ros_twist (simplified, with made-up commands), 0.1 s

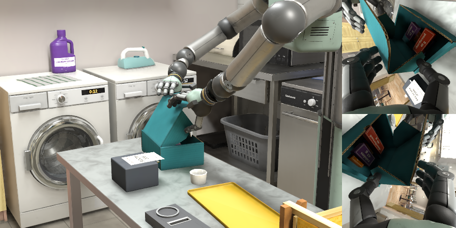R 516 -108 179, 27 89 -37, 7 37 93, 81, tips 0 -51 145, 23 48 147, 0 48 146, -23 48 146. L 478 66 174, 49 -66 -57, -37 43 -82, 80, tips 0 50 145, 23 -52 146, 0 -48 147, -23 -47 147. Base. Camera 645 1621 584, -8 -97 -25, -100 9 -1

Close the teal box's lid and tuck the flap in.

right_twist: {linear: {x: -0.040, y: -0.012, z: -0.061}, angular: {x: 0.05, y: -0.28, z: 0.30}}
right_gripper: {position: 0.080}
right_thumb: {thumb_x: 0.000, thumb_y: 0.000, thumb_z: 0.000}
right_index: {index_x: 0.000, index_y: 0.000, index_z: 0.000}
right_middle: {middle_x: 0.000, middle_y: 0.000, middle_z: 0.000}
right_ring: {ring_x: 0.000, ring_y: 0.000, ring_z: 0.000}
left_twist: {linear: {x: -0.030, y: -0.022, z: -0.069}, angular: {x: 0.29, y: 0.03, z: -0.37}}
left_gripper: {position: 0.080}
left_thumb: {thumb_x: 0.000, thumb_y: 0.000, thumb_z: 0.000}
left_index: {index_x: 0.000, index_y: 0.011, index_z: 0.000}
left_middle: {middle_x: 0.000, middle_y: 0.000, middle_z: 0.000}
left_ring: {ring_x: 0.000, ring_y: 0.000, ring_z: 0.000}
cmd_vel: {linear: {x: 0.000, y: 0.000}, angular: {z: 0.00}}
